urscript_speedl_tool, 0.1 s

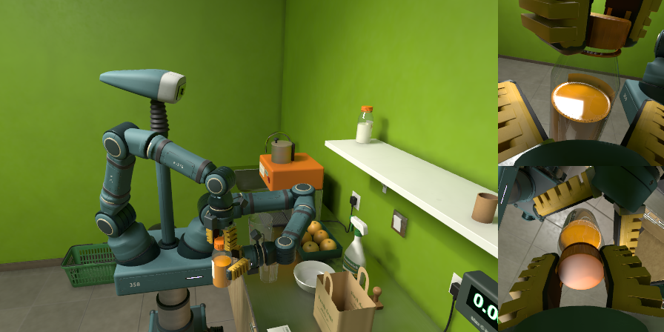R -75 534 836, -1 100 0, 80 1 -60, 38. L -72 602 837, -97 6 -23, -23 0 97, 87. Camera 1808, 0 33 94, 100 -1 0

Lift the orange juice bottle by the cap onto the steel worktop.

speedl(in_tool([0.004, -0.012, -0.096, 0.00, 0.00, 0.00]), a=5) # right
rq_move(171) # right
speedl(in_tool([0.075, -0.014, -0.160, 0.41, -0.05, -0.02]), a=5) # left
rq_move(0) # left
